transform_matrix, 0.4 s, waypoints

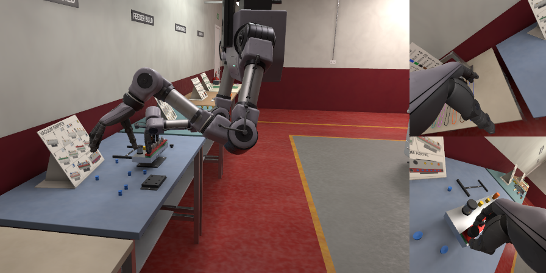R 446 -333 120, -1 0 -100, 17 -98 0, 16, tips 14 25 124, 22 68 125, 5 44 74, -11 40 66, -27 38 59. L 498 375 335, 0 0 -100, -100 0 0, 96, tips 15 12 123, 26 -105 124, 5 -106 125, -16 -106 122, -40 -102 103. Base. Camera 327 1387 615, -10 -97 -24, -100 10 1
right matrix: 0.985 0.174 -0.008 0.446 0.174 -0.985 -0.002 -0.333 -0.009 0.000 -1.000 0.120; gripper: 0.016; thumb: 0.014 0.025 0.124; index: 0.022 0.068 0.125; middle: 0.005 0.044 0.074; ring: -0.011 0.040 0.066; little: -0.027 0.038 0.059
left matrix: 0.000 -1.000 -0.001 0.498 -1.000 0.000 -0.001 0.375 0.001 0.001 -1.000 0.335; gripper: 0.096; thumb: 0.015 0.012 0.123; index: 0.026 -0.105 0.124; middle: 0.005 -0.106 0.125; ring: -0.016 -0.106 0.122; little: -0.040 -0.102 0.103
base: 0.000 0.000 0.000

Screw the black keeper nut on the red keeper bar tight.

right matrix: 0.903 0.431 0.002 0.447 0.431 -0.903 -0.004 -0.334 -0.001 0.005 -1.000 0.121; gripper: 0.000; thumb: 0.017 0.041 0.120; index: 0.022 0.052 0.121; middle: 0.005 0.044 0.073; ring: -0.011 0.040 0.065
left matrix: 0.000 -1.000 0.000 0.498 -1.000 0.000 0.000 0.375 0.000 0.000 -1.000 0.336
